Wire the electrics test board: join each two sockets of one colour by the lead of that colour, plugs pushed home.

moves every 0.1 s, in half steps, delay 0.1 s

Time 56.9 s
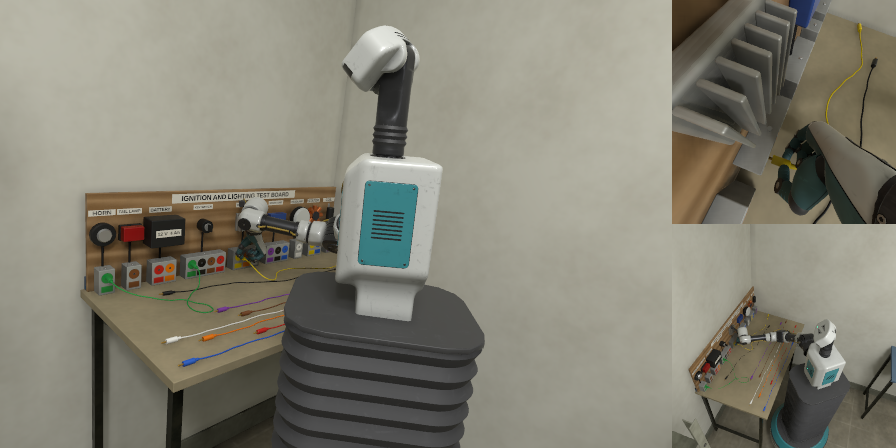C513 R430627618448585494565544562000t517537606i518558608m507545563r490543556l478542551e511580568

R486494507499506498500
R484496508499506498500
R483494511
R487494509
hold
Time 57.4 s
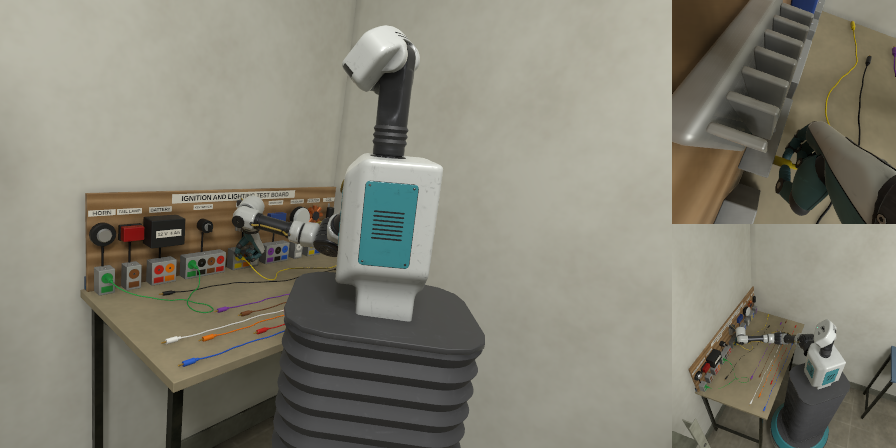C513 R429627619449586495568544559000t515537605i518558608m507545563r490543556l478542551e506581566

hold
R498496504502494503500t503515491i503484490
R504496499506486505500t500500499i500499500
R505496497t500498500i500502500
R504492495501492502500t500496500i499504500
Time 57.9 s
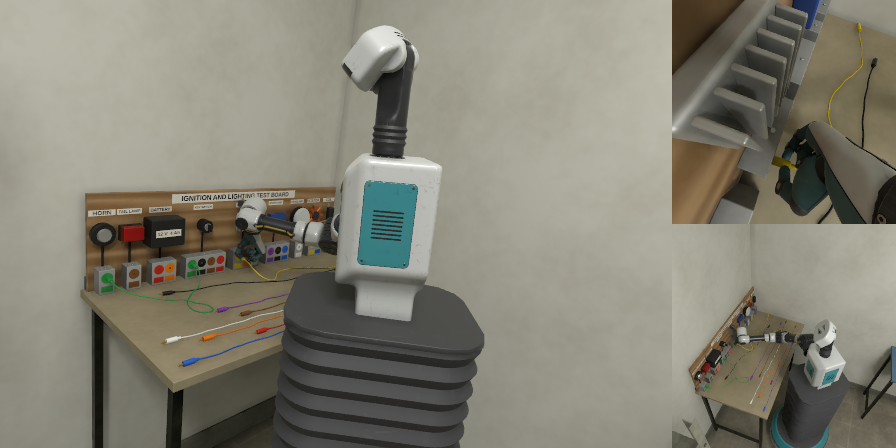C513 R429627619447585495563543564002t515535606i518559608m507545563r490543556l478542551e511580569

R509480492501488497500t501494500i499507500m500499503r500499502l500499501
R518466488501480494500t501494500i499506499m500499507r500500504l501497503
R521460481503472491500t501497500i499503499m500498507r500499504l501498505
R515462475504466488500m500500506r500498506
R505472472503464486500t501500500i500499500m500500505r500498505l500500502
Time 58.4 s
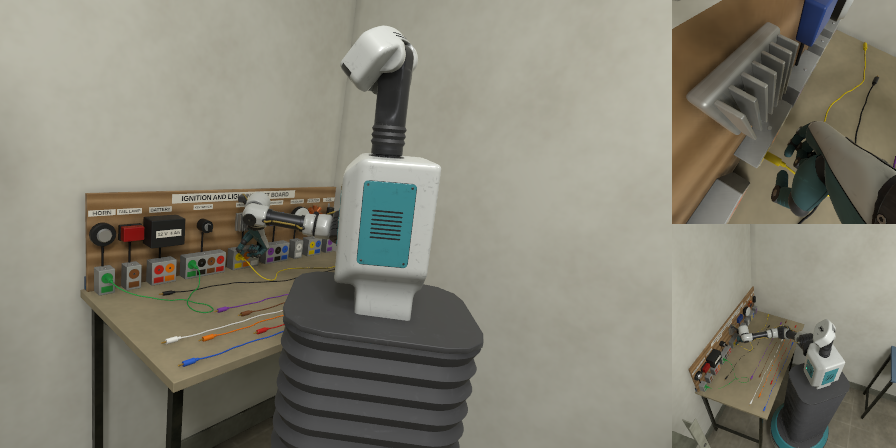C513 R432620616454588487553539576010t516529606i517566607m507543570r490541561l479539555e518573575

R497480471500464483500r500499504l500500502
R494488470500464483500
R491492470500464483500r500500502l501500502
R492496471500464483500
R494498470501464484500l500500502
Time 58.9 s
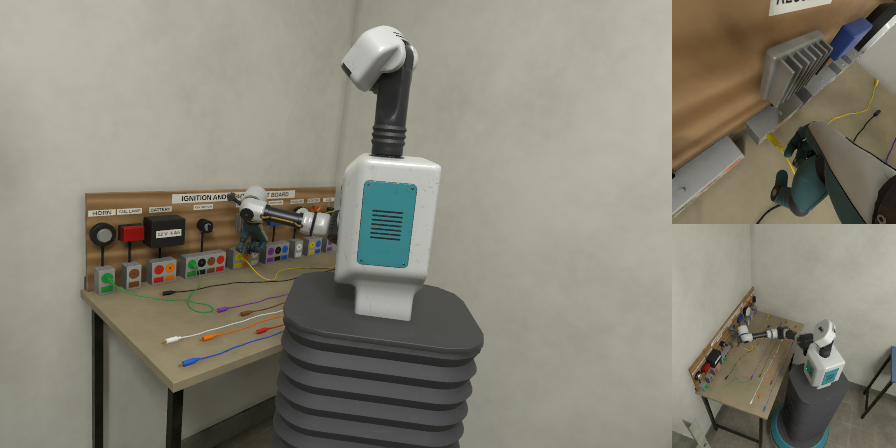C513 R432618609473593476531532589010t517529606i518565608m507543573r490540566l479539558e514576572

R493498468501464484500m500500501l500500502
R493498468504464485500
R494496470506464484500
R494496470507464486500
R494496470507464486500
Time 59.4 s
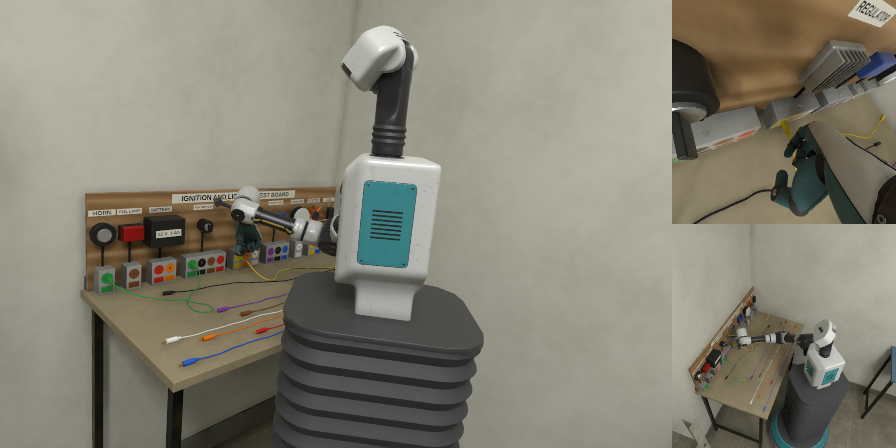C513 R431619601495596474505526596010t517529606i518565608m507543574r490540566l478539560e509582566

R492496471507464486500
R492496474507464486500
R492496474507464486500
R492494474507464486500
R492494474508466487500
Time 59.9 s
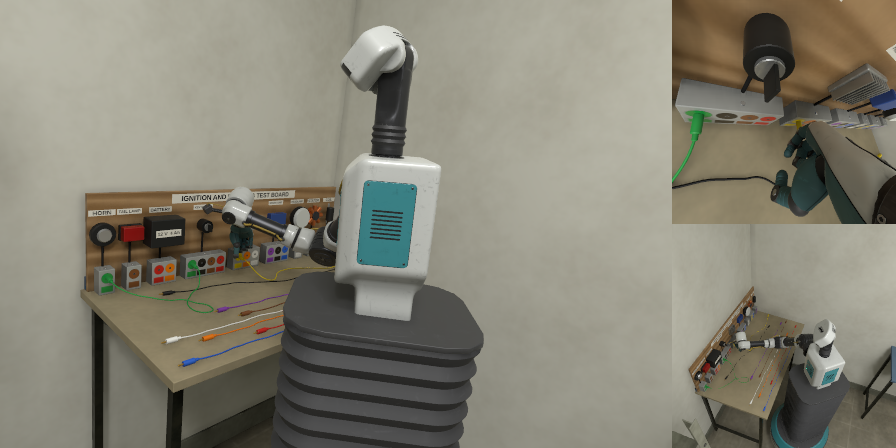C513 R430618596513597481480522596010t517529606i518565608m507543574r490540566l478539560e505587561

R490492475511464488500
R492494474511464488500
R491494472511464488500
R492494471512464489500
R490492471512464489500
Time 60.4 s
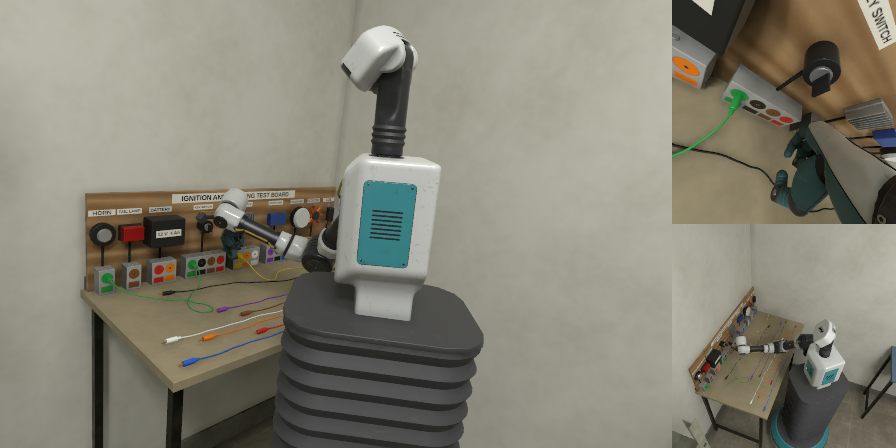C513 R427617589529596498451517585010t517529606i518565608m507543574r490540566l478539560e500593552

R491490472512466489500
R490490475513468491500
R493494478513474494500
R497496485507484495500
R501496494502494499500
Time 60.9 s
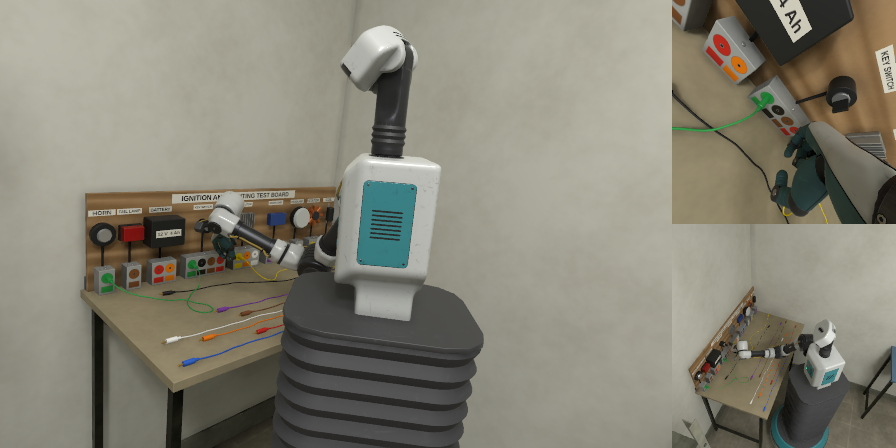C513 R425616585534593515432513572010t517529606i518565608m507543574r490540566l478539560e498597545

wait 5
R501496497
hold
hold
hold
B499498499
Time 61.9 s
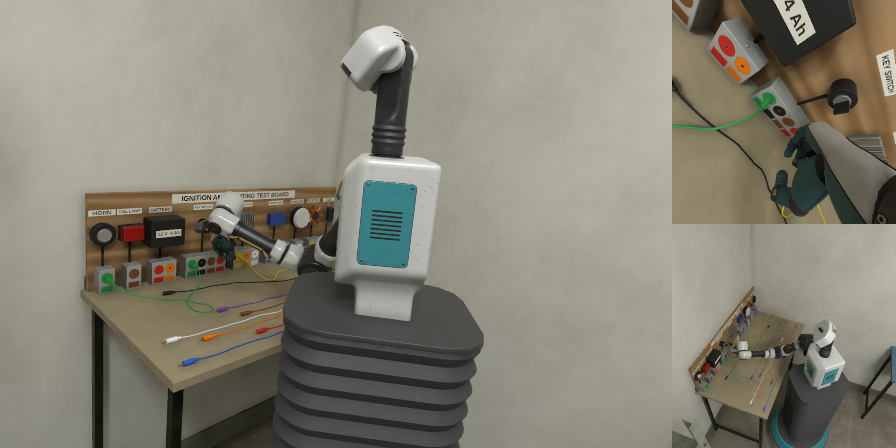C513 R425616585534593515432513572010t517529606i518565608m507543574r490540566l478539560e498597545

B496494495
B491487489
B486480483
B481473478
B478469474
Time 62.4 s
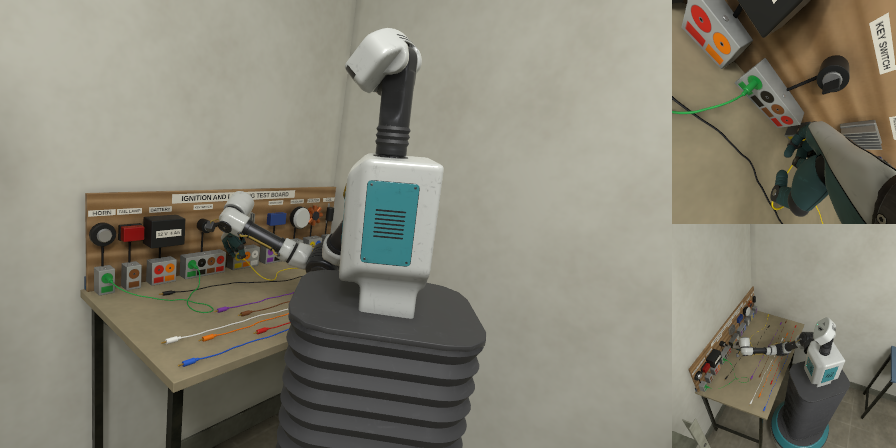C513 R437616597535593513435513575010t517529606i518565608m507543574r490540566l478539560e509597554

B476467473
B475466472
B476466472
R499496496 B478468473
B480472476
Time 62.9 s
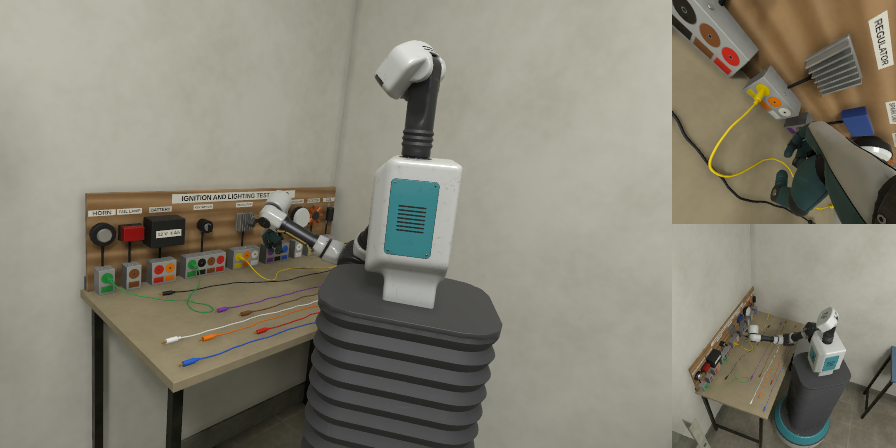C513 R466616622535593510443513581010t517529606i518565608m507543574r490540566l478539560e532597572

B483476480
B488482485
B493489491
R496496496 B497496496
B497495496
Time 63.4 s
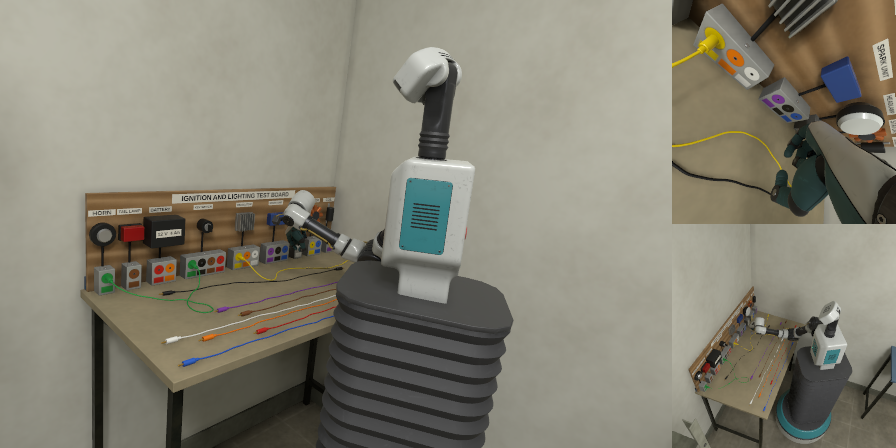C513 R480616633536593508447513584010t517529606i518565608m507543574r490540566l478539560e543597579

B495489491
B491480485
B488473479
B485467475
B483463472
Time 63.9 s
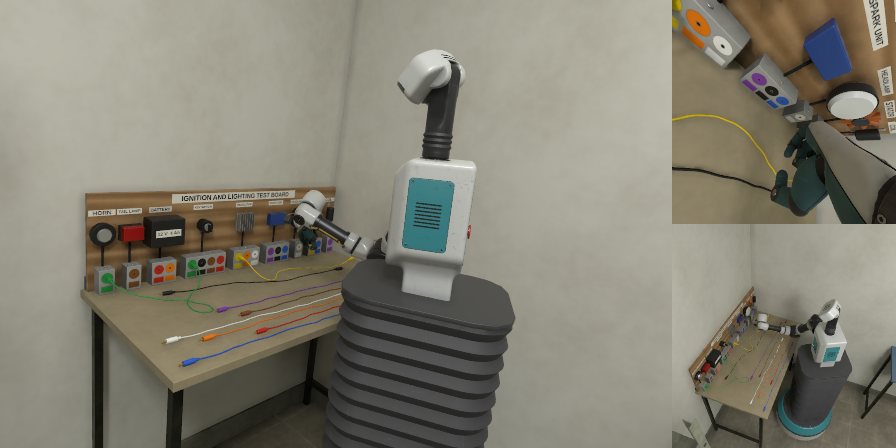C513 R496616647536593506453513587010t517529606i518565608m507543574r490540566l478539560e557597590

B482461470
B482462470
B483464472
B485467474
B487472478
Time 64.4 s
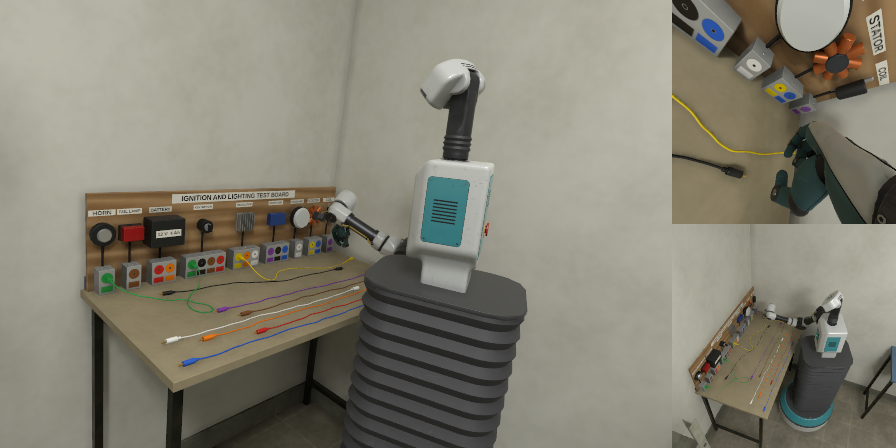C513 R527616668537593502462513591010t517529606i518565608m507543574r490540566l478539560e581597605

B490477482
B493484488
B497492494
hold
hold
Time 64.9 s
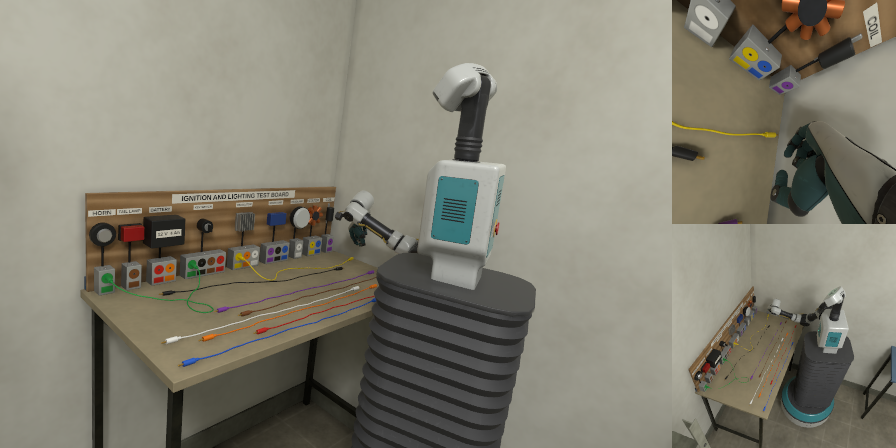C513 R539616675537593500465513593010t517529606i518565608m507543574r490540566l478539560e590597610

hold
hold
hold
hold
hold
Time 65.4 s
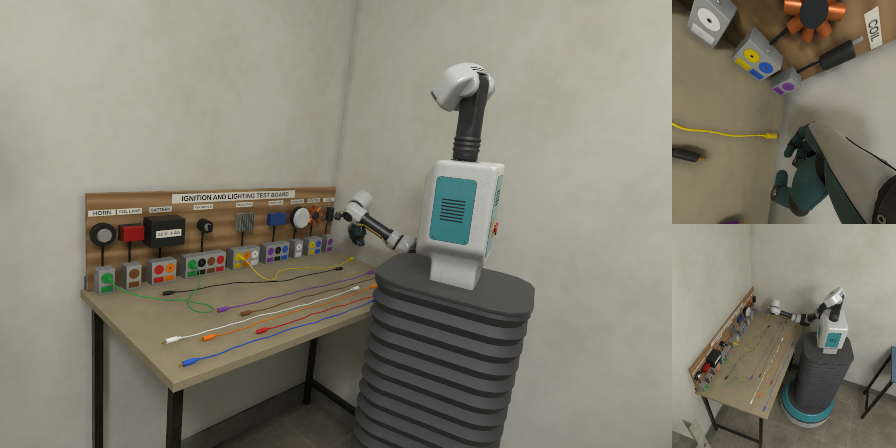C513 R538616675537593500465513593010t517529606i518565608m507543574r490540566l478539560e590597610

hold
R498500503504492498500
R495504511506482494500
R494510517510474492500
R491512521512468493500
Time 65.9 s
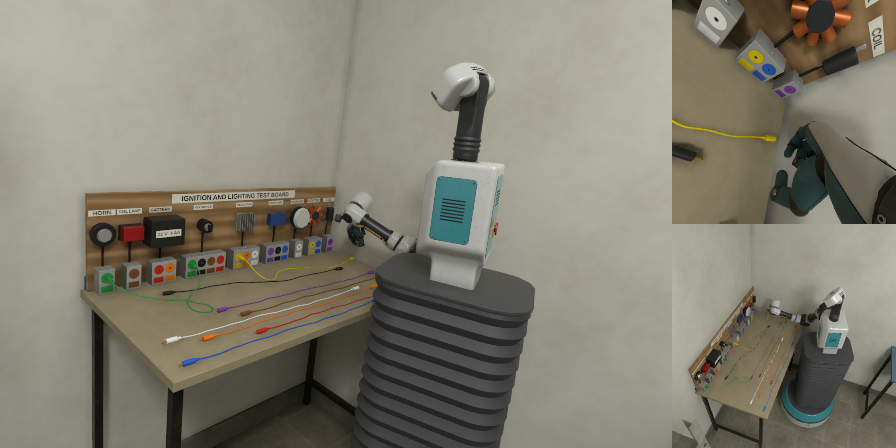C513 R537617678540592508456511589010t517529606i518565608m507543574r490540566l478539560e590598610

R491514521512466493500
R491514521513466491500
R491514521514466493500
R492516523515466495500
R494518524515464495500
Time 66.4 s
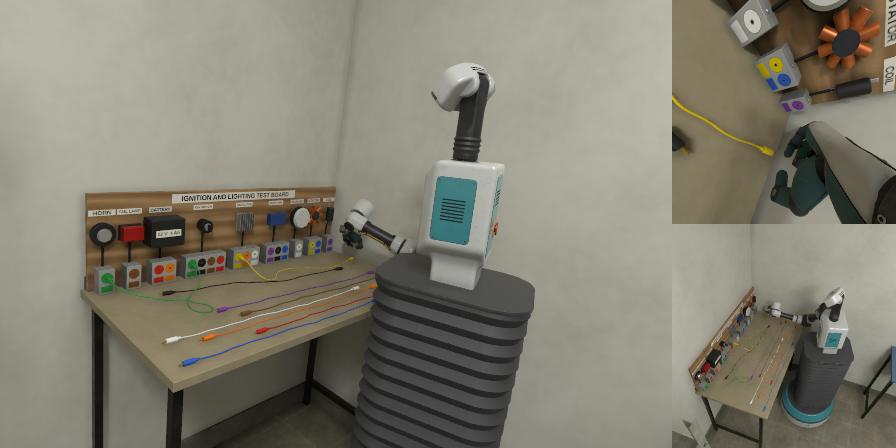C513 R535622685540587530432506573010t517529606i518565608m507543574r490540566l478539560e595599609

R495520523515466495500
R494524520514468497500
R494526517513472499500
R496528514512478500500
R498528511507484500500
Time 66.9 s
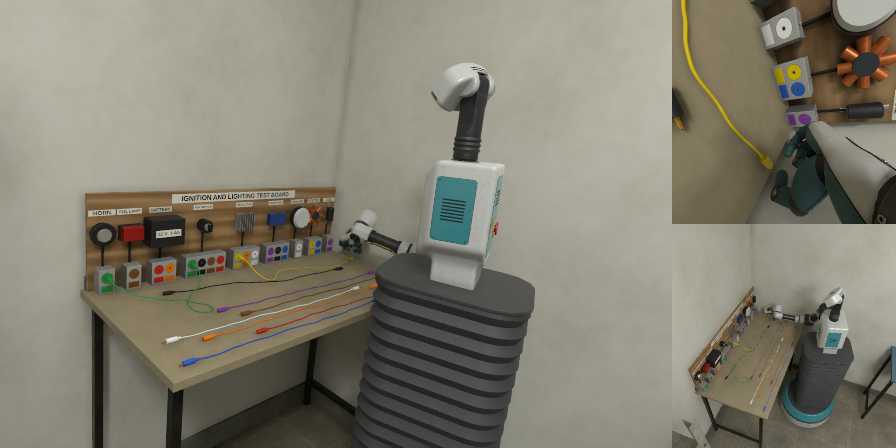C513 R533629691532581549416501553010t517529606i518565608m507543574r490540566l478539560e601599608

R500516504504490500500
hold
R499496497
hold
hold
R500512500
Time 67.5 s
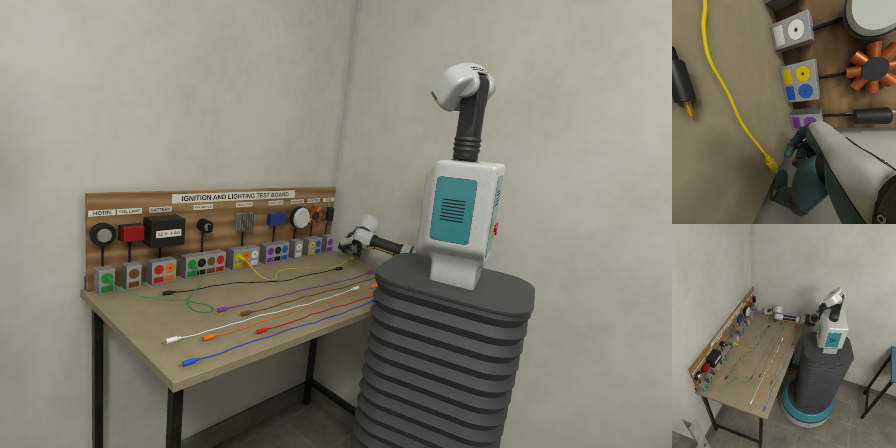C513 R533631692529580552413500550010t517529606i518565608m507543574r490540566l478539560e602599607

R500526500
R501532498
R499524497t500504500i500495500
R499514497
R499506497i500495500
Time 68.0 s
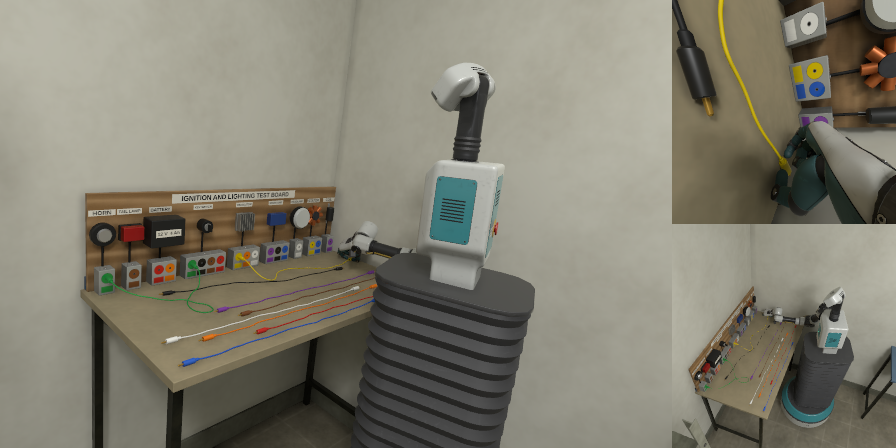C513 R532637692529580552413499550006t517532606i518562608m507543574r490540566l478539560e601601606

R502504497t500502500i500495500
R502502497t500502500
Rt500502500i500495500
R504502498t500499500i500499500
Rt501503498i501496498m500500498r500500498l501500498
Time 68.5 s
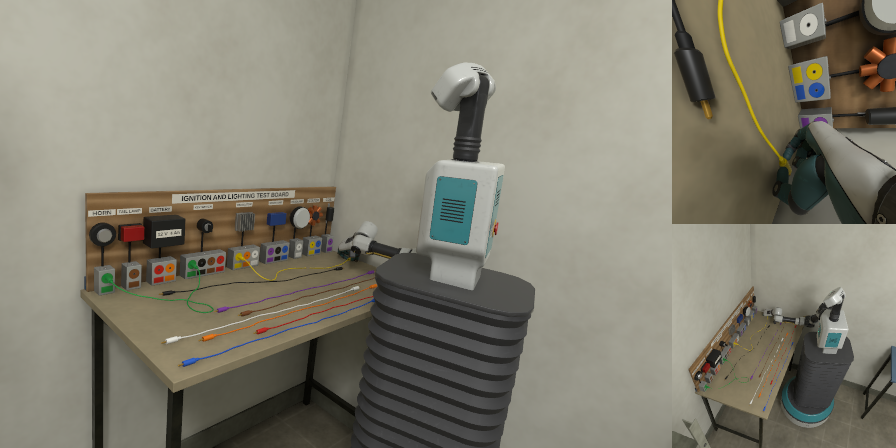C513 R532637692529580552413499550002t517533606i518559608m507543574r490540566l478539560e601601606

Rt501507496i501493496m500500497r500500497l501500497
Rt502509496i502491496m500500497
R497492486499498497500t501509496m500500497r500500497l501500497
R483474468498494496500i502490496m500500497r500500497
R469458456496486495500t501508496i501492496m500500497l501500498
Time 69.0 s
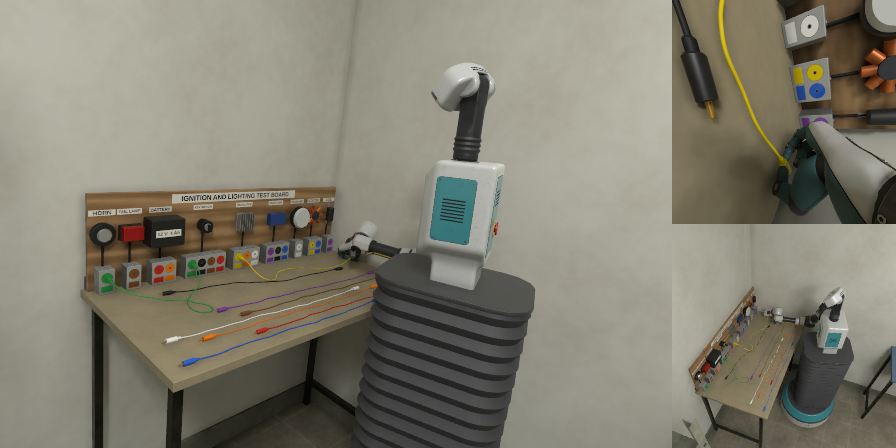C513 R531636690529580552412501548001t518534606i519558608m507543570r490540562l479539556e601601605

R457448453495476492500t500505498i500495498m500500497r500500497l500500498
R457452460495468490500t500504498i500496498m500500497l500500498
R459460471494464487500m500500497r500501497l500500498
R467472481494464487500m500500497l500501498
R468476487496464488500m500501498r500501498
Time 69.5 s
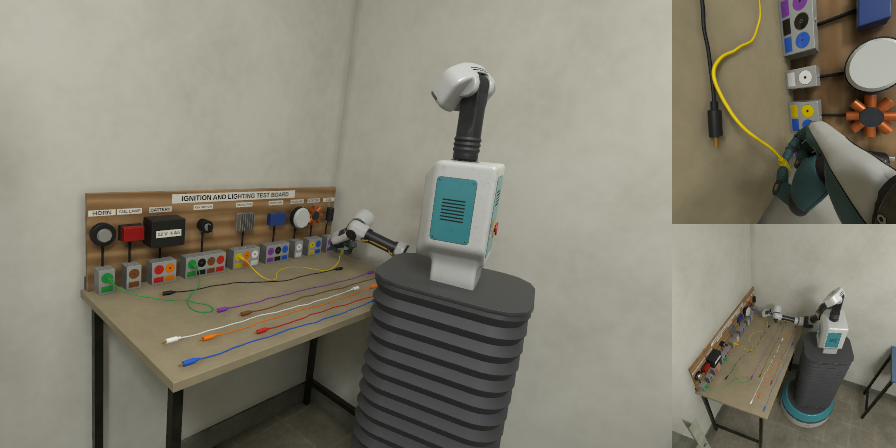C513 R521626682522580555403511523002t518534606i518558608m507543565r490541558l479540553e595601605

R472480489497464486500
R472480492497464486500
R474484493497464486500m500501499r500501499l500501499
R474486495500466486500
R474488495501464487500
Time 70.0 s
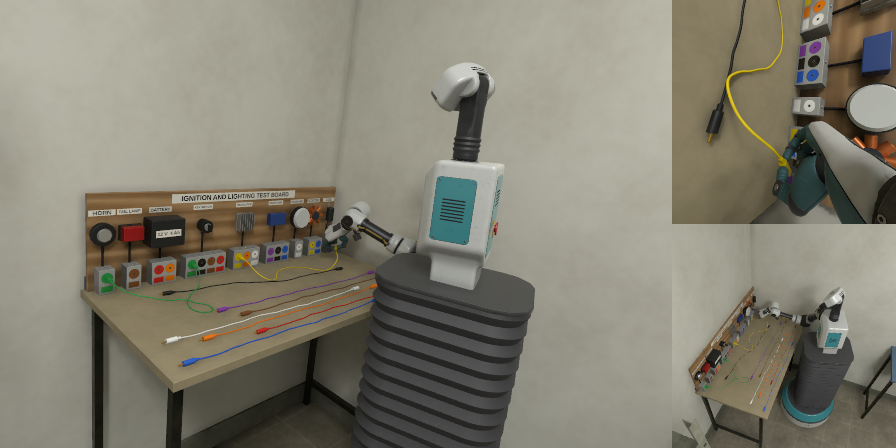C513 R513623680514579560403524492002t518534606i518558608m507545563r490542557l478541551e589598609

R475490498501464487500r499502499l500501500
R477492499501464487500i501495497
R476492501501464487500i501496497
R476496501504464486500i501495497
R476496504506466487500i501496498
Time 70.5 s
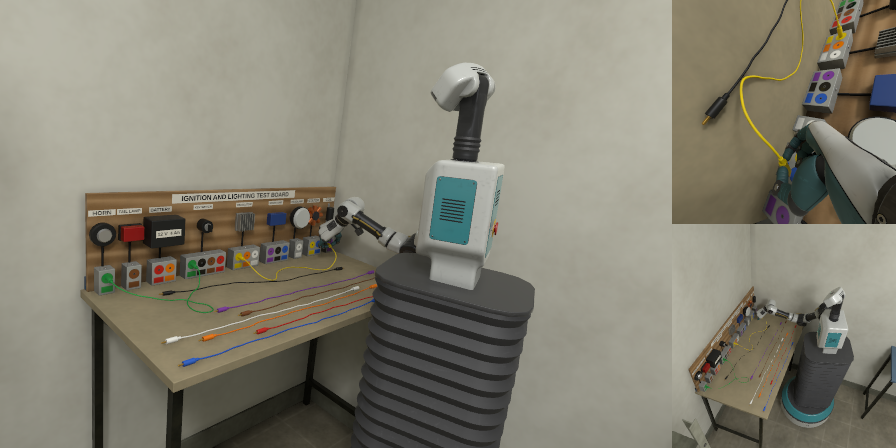C513 R506622681504577564414535463002t518534606i518558608m507545563r490543556l478542551e581595611

R476500504506466487500
R477500506506464487500
R476506508508464488500
R475508510507468490500
R477512509505474492500
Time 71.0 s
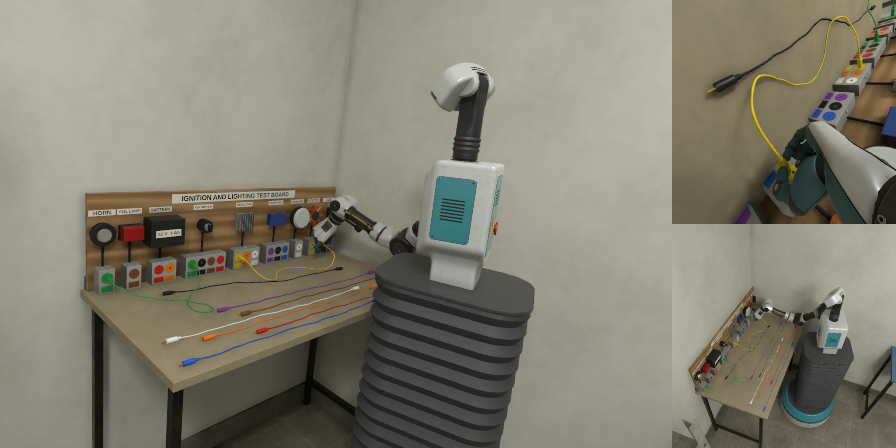C513 R499623683492573568433546442002t518534606i519558608m507545563r490543556l478542551e572591612

R479516510506480494500
R485514509505488496500
R493506503
hold
hold
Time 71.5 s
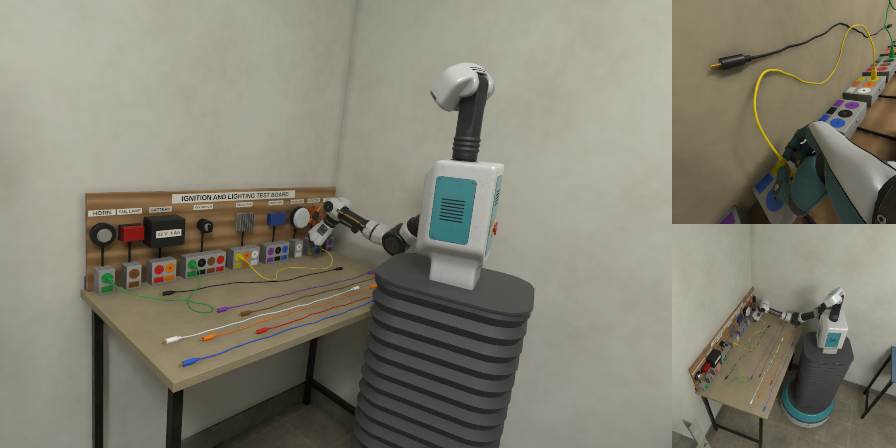C513 R496627685488572569441550437002t518534606i519558608m507545563r490543556l478542551e567588612

hold
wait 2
R497494501
R496492502
R493492503
R495496504
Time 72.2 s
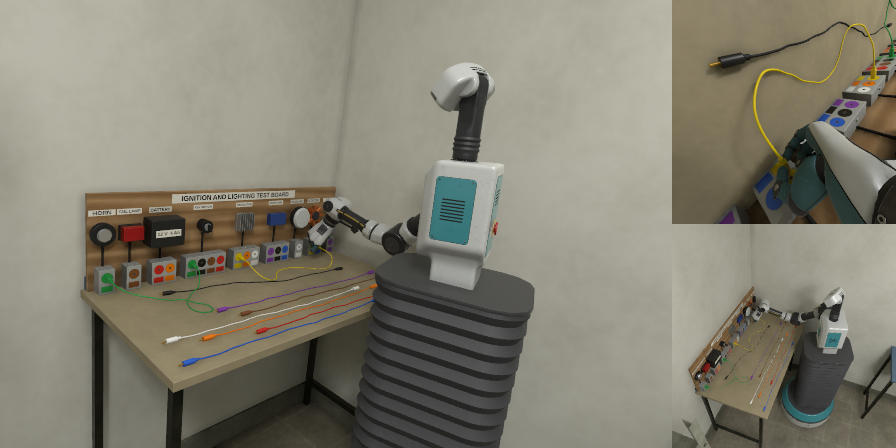C513 R496626686488572569441550437002t518534606i519558608m507545563r490543556l478542551e566588613

R492496505
R494496506
hold
hold
R498496499t500505498i501494497
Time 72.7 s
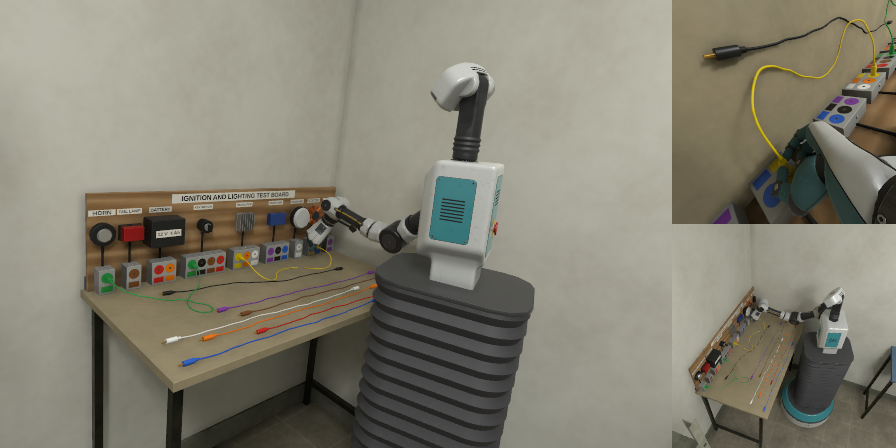C513 R494626687488572569441550437002t518534606i519558608m507545563r490543556l478542551e564586613

Rt500506497i501493496
Rt500507497i501492496
R500494500502498501500t501512494i502489493r500500501
R498494503502496504500t502519489i504482488m500500501r500499501l501499501
R498492506502494504500t503523486i505479485
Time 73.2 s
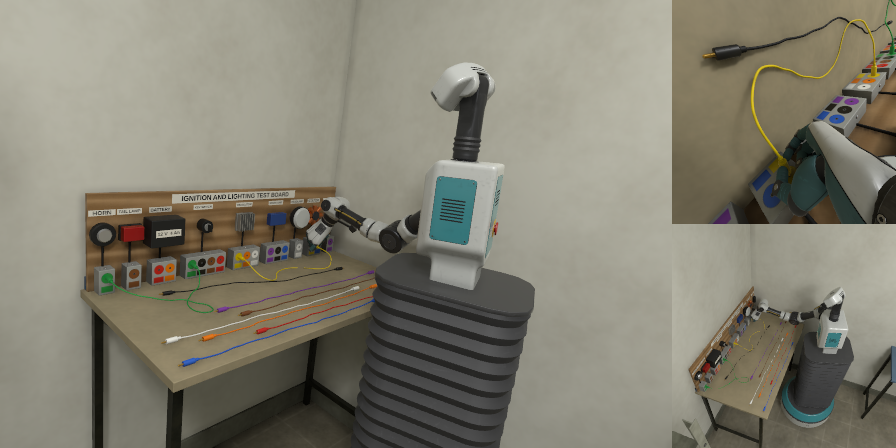C513 R494626688487571569441550437002t518534606i518558607m507545563r490543556l478542551e564586613

R497492508502492501500t502523485r500500499
R496490509498492499500t502524484i505478484m500500499l500501499
R496490507498494499500
hold
hold
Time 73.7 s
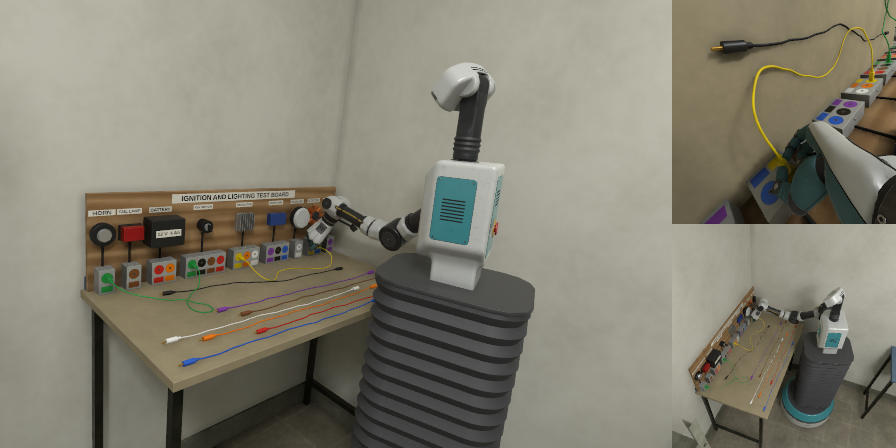C513 R493626689483572567445550433002t518534607i519558607m507545563r490543556l478542551e563584615

R494494506501496498500
R490494508498490496500
R488492511496488495500
R485492512497490498500
R488494511497492498500
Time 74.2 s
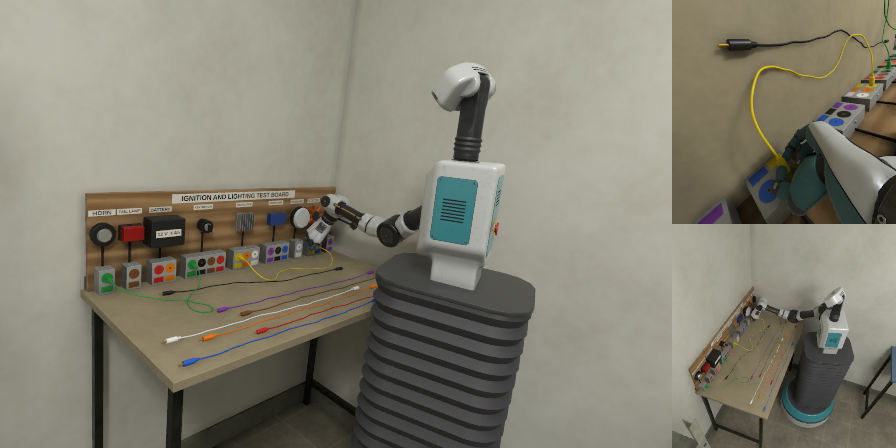C513 R492626690481574565451550429002t519534607i519557607m507545563r490543556l478542551e559579616

R492494509498492499500
R494494506
R497496505501498498500
hold
hold
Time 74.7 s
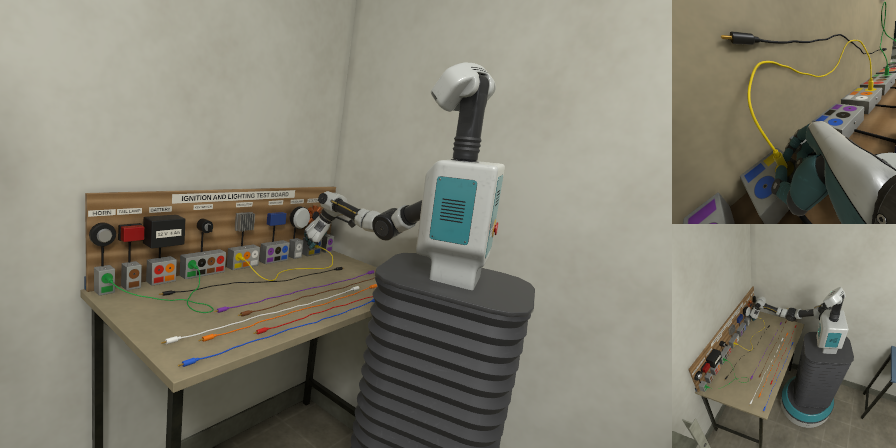C513 R491626691479575563454549426002t519534607i519558607m507545563r490543556l478542551e557576617

R499494502
hold
hold
hold
hold
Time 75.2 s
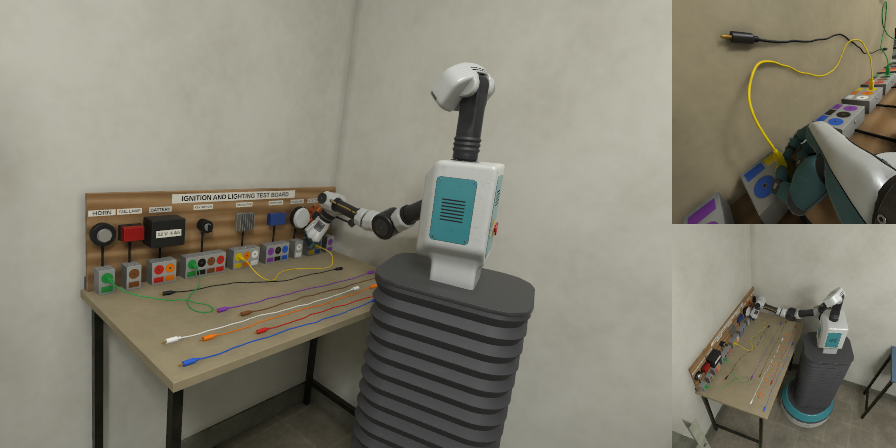C513 R490626691480575563454549426002t519535607i519557607m507545563r490543556l478542551e556576617

hold
hold
R500496500t500519488i503483490
Rt500507496i501494497
Rt500499500i500501500
Rt500496500i499503500
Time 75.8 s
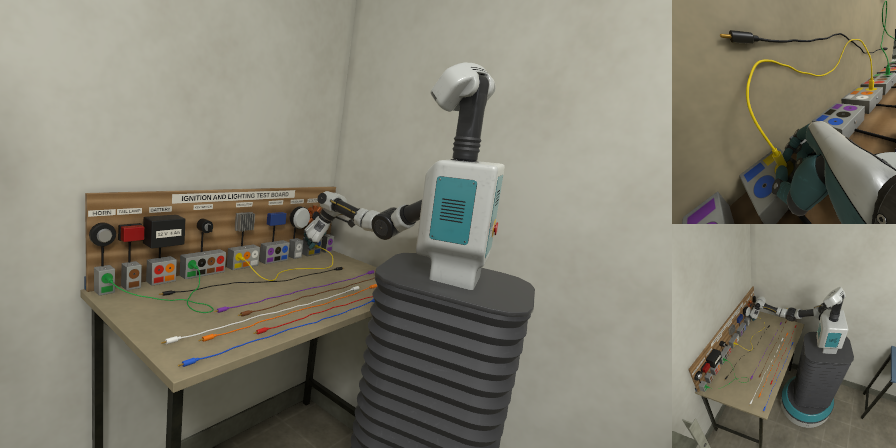C513 R490626691479575563454549426002t519535607i519558608m507545563r490543556l478542551e556576617

Rt500495501i499505500
hold
Rt499496501i500502500
Rt499496500
R503496499
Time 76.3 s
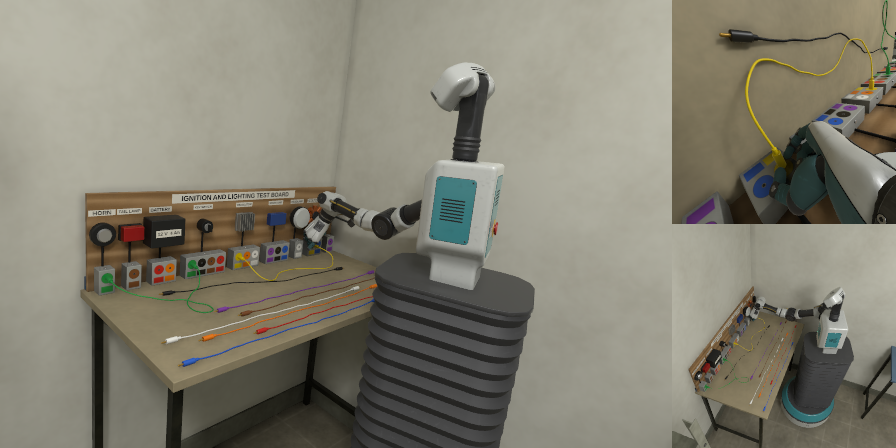C513 R490626691479575563454550426008t520531607i518562608m507545563r490543556l478542551e556576617

R508498495500506500500
R514498490500510500500t498497501
R515500484500514500500t498499501
R516500482500514500500t499502500m500499505r500498503l500499501
R517500480500514500500i500501500m500498507r500498506l501498505
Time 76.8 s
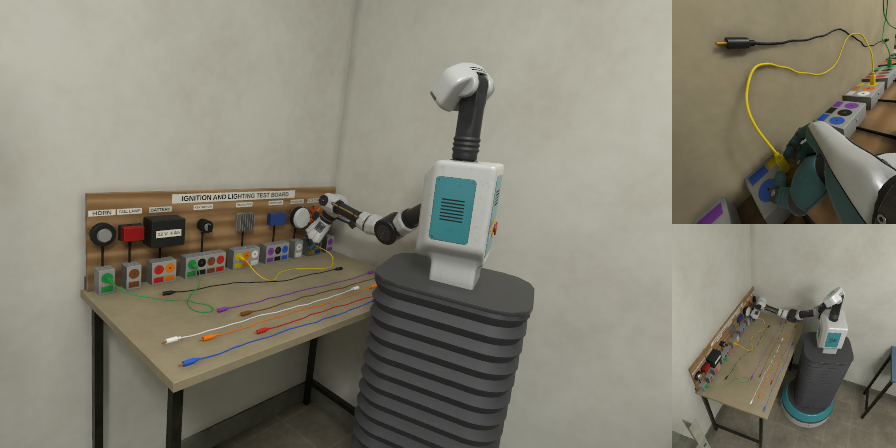C513 R493626689485575565448549430010t518528607i518562608m507545564r490542556l478542551e560581615

R516498482501514498500m500498508r500499504l500498503
R515498484501514498500m499500506r500500503l501498505
R513500484500514500500t499501499m499501504r500500502l500499504
R510500488
Rr500500502
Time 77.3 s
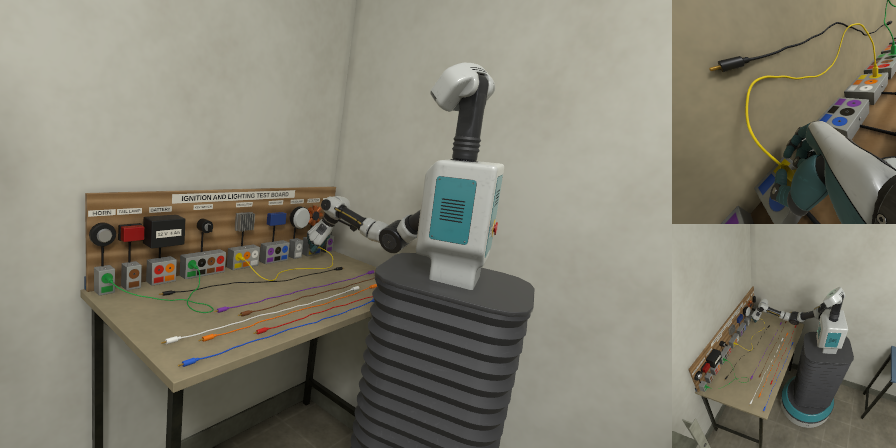C513 R497627686493575566441550437008t518531606i518563608m506544573r490541562l478539558e565586613

Rm500500501r500500502l501500502
R501496498r500500502
Rr500500502
hold
Rr500499501
R503496499
hold
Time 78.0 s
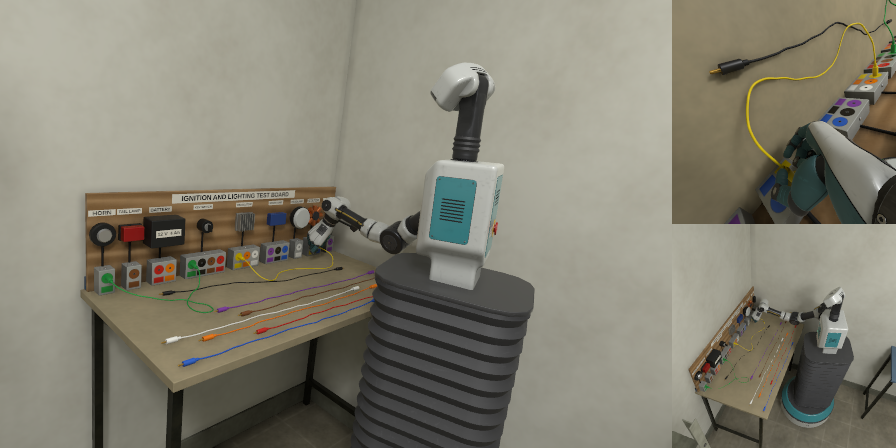C513 R497627686493575566441550437008t517531606i518563608m506543574r490540566l479539560e565586613

hold
hold
R503494499t500505500i500495500
R506492502
Ri500495500
Ri500495500
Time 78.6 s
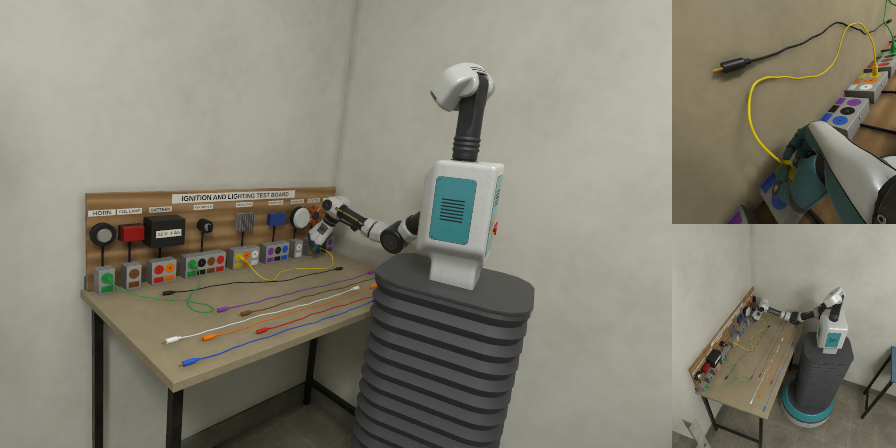C513 R498627686493575566441550437001t517535606i518559608m506543574r490540566l479539560e565586614

Ri501495500
Rt500496501i501495500
R499498494t500496500i501495499
R496498495t500502499i500497498l500500499
R494498498t501510495i501493494m500500497r500500497l500500498
